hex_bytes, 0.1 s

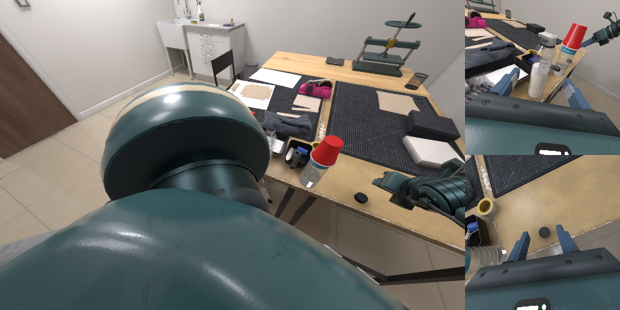R 478 420 244, 37 77 53, 79 4 -62, 54. L 59 404 428, 97 22 13, 13 0 -99, 88. Camera 1303, 0 74 67, 100 0 0

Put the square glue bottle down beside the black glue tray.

done
